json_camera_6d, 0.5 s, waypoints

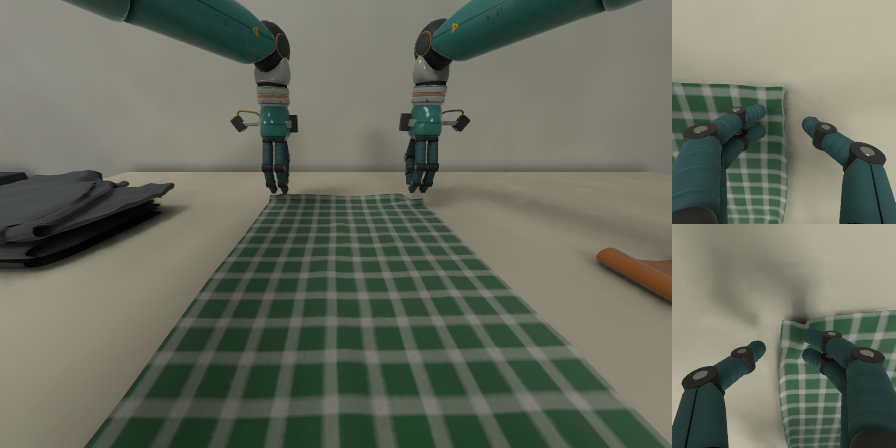R 170 -92 486, -1 90 44, 1 44 -90, 37, tips 0 -28 145, 12 27 147, -12 27 146. L -118 -91 487, -1 90 44, 0 -44 90, 37, tips 0 28 145, 12 -27 146, -12 -27 146. Base. Head 0 26. Camera 974, 0 -90 -44
{"right": {"position": [0.170, -0.092, 0.486], "rotation": [1.000, 0.007, 0.009, 0.005, 0.442, -0.897], "gripper": 0.037, "thumb": [0.000, -0.028, 0.145], "index": [0.012, 0.027, 0.147], "middle": [-0.012, 0.027, 0.146]}, "left": {"position": [-0.118, -0.091, 0.487], "rotation": [-1.000, -0.010, 0.000, 0.004, -0.438, 0.899], "gripper": 0.037, "thumb": [0.000, 0.028, 0.145], "index": [0.012, -0.027, 0.146], "middle": [-0.012, -0.027, 0.146]}, "base": [0.000, 0.000, 0.000], "head": [0.000, 0.451]}

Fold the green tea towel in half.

{"right": {"position": [0.168, -0.063, 0.492], "rotation": [1.000, 0.008, 0.008, 0.004, 0.395, -0.919], "gripper": 0.038, "thumb": [0.000, -0.028, 0.145], "index": [0.012, 0.027, 0.147], "middle": [-0.012, 0.027, 0.146]}, "left": {"position": [-0.119, -0.064, 0.495], "rotation": [-1.000, -0.009, 0.000, 0.003, -0.387, 0.922], "gripper": 0.038, "thumb": [0.000, 0.028, 0.146], "index": [0.012, -0.027, 0.146], "middle": [-0.012, -0.026, 0.147]}, "base": [0.000, 0.000, 0.000], "head": [0.000, 0.451]}
